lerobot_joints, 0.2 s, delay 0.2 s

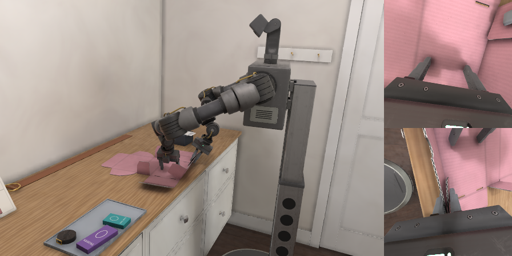R joints 65 11 -109 113 -69 -60 93, 409 -42 37, 45 18 -87, 89 1 46, 11. L joints 63 21 -91 82 -58 -12 54, 506 75 17, 1 -34 -94, -100 -2 0, 80. Torso joints 875. Base. Camera -19 1547 708, 26 -92 -28, -96 -28 4
{"right_j1.pos": 64.9, "right_j2.pos": 11.1, "right_j3.pos": -108.6, "right_j4.pos": 112.6, "right_j5.pos": -69.0, "right_j6.pos": -60.0, "right_j7.pos": 92.7, "right_grip.pos": 10, "left_j1.pos": 63.3, "left_j2.pos": 21.2, "left_j3.pos": -90.8, "left_j4.pos": 81.9, "left_j5.pos": -58.1, "left_j6.pos": -11.7, "left_j7.pos": 53.6, "left_grip.pos": 72, "t1.pos": 874.9, "forward.pos": 0.0, "left.pos": 0.0, "turn_left.pos": 0.0}

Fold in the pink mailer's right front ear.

{"right_j1.pos": 64.5, "right_j2.pos": 10.6, "right_j3.pos": -108.4, "right_j4.pos": 111.9, "right_j5.pos": -68.8, "right_j6.pos": -59.6, "right_j7.pos": 92.6, "right_grip.pos": 7, "left_j1.pos": 62.5, "left_j2.pos": 20.8, "left_j3.pos": -91.3, "left_j4.pos": 80.6, "left_j5.pos": -57.0, "left_j6.pos": -11.9, "left_j7.pos": 52.4, "left_grip.pos": 72, "t1.pos": 874.0, "forward.pos": 0.0, "left.pos": 0.0, "turn_left.pos": 0.0}
